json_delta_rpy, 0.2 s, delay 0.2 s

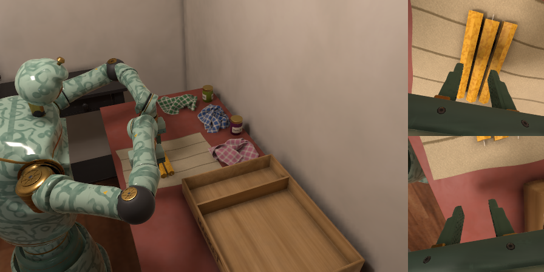R 427 -171 101, 1 0 -100, 100 1 1, 40. L 480 19 78, 0 0 -100, 100 1 0, 40. Base. Camera 308 -1020 906, 28 75 -60, 93 -36 -1

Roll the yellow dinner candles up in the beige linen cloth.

{"right": {"position": {"x": -9.6, "y": 13.9, "z": -9.3}}, "left": {"position": {"x": -20.2, "y": 24.5, "z": 1.1}}}
